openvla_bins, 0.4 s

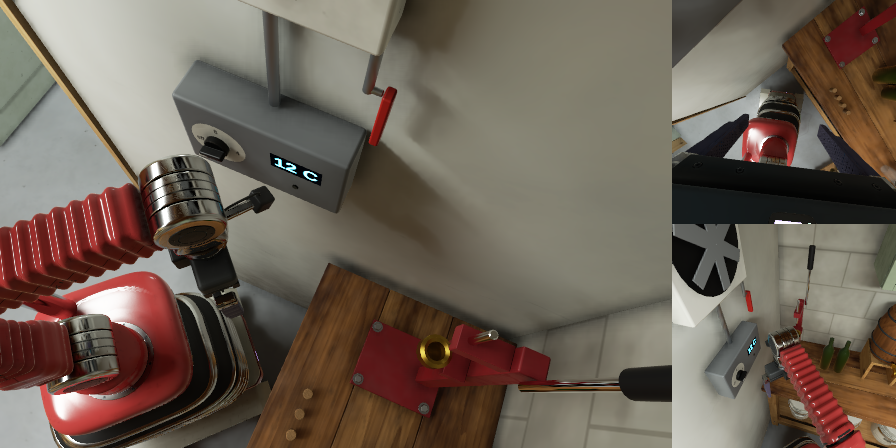R -183 76 706, -10 36 93, 38 88 -30, 128. Camera 1961, 10 -36 -93

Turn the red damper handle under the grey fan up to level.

134 125 120 136 134 123 175
